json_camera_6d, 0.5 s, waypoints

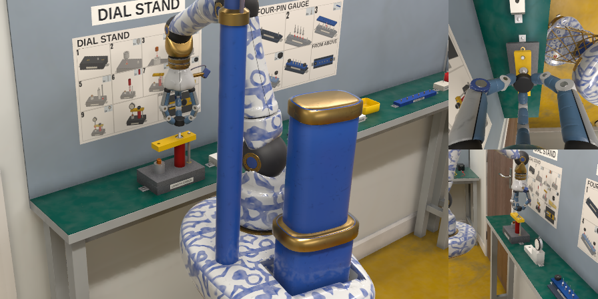R -125 -88 1868, -2 91 41, 12 41 -90, 29, tips 0 -22 146, 20 12 146, -20 11 146. Base. Camera 895, 2 -91 -42
{"arm": {"position": [-0.125, -0.088, 1.868], "rotation": [0.992, -0.029, 0.123, 0.124, 0.412, -0.903], "gripper": 0.029, "thumb": [0.000, -0.022, 0.146], "index": [0.020, 0.012, 0.146], "middle": [-0.020, 0.011, 0.146]}, "base": [0.000, 0.000, 0.000]}

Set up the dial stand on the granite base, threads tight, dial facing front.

{"arm": {"position": [-0.125, -0.080, 1.872], "rotation": [0.992, -0.031, 0.121, 0.123, 0.414, -0.902], "gripper": 0.014, "thumb": [0.000, -0.010, 0.141], "index": [0.004, 0.003, 0.138], "middle": [-0.005, 0.001, 0.139]}, "base": [0.000, 0.000, 0.000]}
